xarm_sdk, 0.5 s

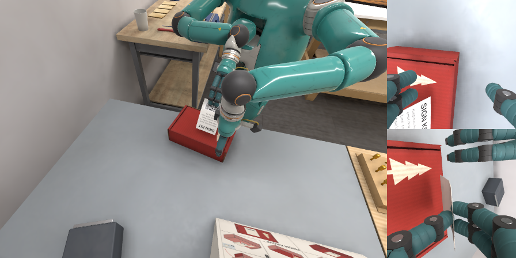R 464 196 188, 66 34 -67, 60 30 74, 0, tips 0 -6 145, 12 8 146, -12 8 146. L 521 315 145, -12 -8 -99, 87 47 -14, 79, tips 0 49 146, 12 -47 147, -12 -47 147. Base. Camera 809 514 607, -40 -49 -78, -80 60 2
right.set_servo_cartesian([464.0, 196.3, 188.1, 132.0, -0.3, 117.4])
right.set_gripper_position(0)
right.move_thumb(0.0, -5.6, 144.9)
right.move_index(11.5, 7.5, 146.2)
right.move_middle(-11.5, 7.7, 146.2)
left.set_servo_cartesian([520.5, 315.3, 144.8, -171.7, 0.8, 118.3])
left.set_gripper_position(530)
left.move_thumb(0.0, 48.5, 145.7)
left.move_index(11.5, -47.3, 146.6)
left.move_middle(-11.5, -47.0, 146.7)
base.move(0.0, 0.0, 0.0)

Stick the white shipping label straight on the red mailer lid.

right.set_servo_cartesian([469.3, 169.4, 140.9, 131.9, -0.3, 117.4])
right.move_thumb(0.0, 0.4, 141.7)
right.move_index(11.5, 1.3, 143.5)
right.move_middle(-11.5, 0.8, 143.2)
left.set_servo_cartesian([525.3, 296.3, 137.3, -171.7, 0.8, 118.3])
left.set_gripper_position(533)
left.move_thumb(0.0, 48.3, 146.0)
left.move_middle(-11.5, -47.3, 146.7)
